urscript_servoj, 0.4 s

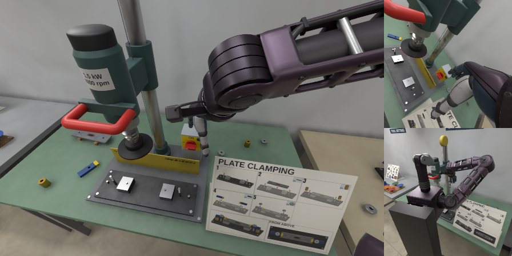R joints 139 37 -109 134 94 -67 86, 374 -42 409, -9 2 -100, 98 18 -8, 81, tips 13 -10 103, 18 89 104, 3 90 105, -11 90 102, -24 88 86. Torso joints 804. Base. Camera 133 -9 668, 72 -6 -69, -8 -100 0
servoj([2.4236, 0.6474, -1.9061, 2.3306, 1.6354, -1.1757, 1.4965])
rq_move(0)
set_thumb([0.013, -0.010, 0.103])
set_index([0.018, 0.089, 0.104])
set_middle([0.003, 0.090, 0.105])
set_ring([-0.011, 0.090, 0.102])
set_little([-0.024, 0.088, 0.086])
set_torso([0.804])
set_base([0.000, 0.000, 0.0000])

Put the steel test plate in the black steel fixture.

servoj([2.1102, 0.7081, -1.8265, 2.3394, 1.4968, -1.0677, 1.3142])
